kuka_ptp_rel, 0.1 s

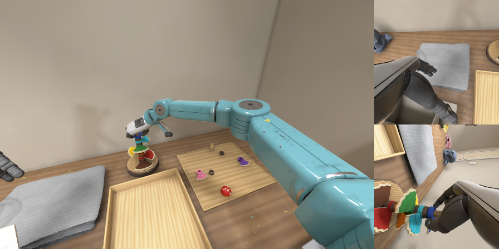R joints 106 34 -100 67 106 -32 -65, 741 -182 187, 63 -11 -76, 21 98 3, 19, tips 15 23 124, 16 69 125, 6 45 63. L joints 95 20 -47 76 64 -115 76, 586 131 284, -31 -40 -86, -79 -40 47, 96, tips 15 12 123, 21 -106 124, 4 -106 125. Torso joints 229. Base. Head -36 28. Camera 175 -53 530, 72 -51 -47, -58 -81 0

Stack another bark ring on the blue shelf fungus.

R: GRIP(24.1)
R: SET_thumb({thumb_x 0.0, thumb_y 1.0, thumb_z 0.0})
R: SET_middle({middle_x 0.0, middle_y 0.0, middle_z 1.0})
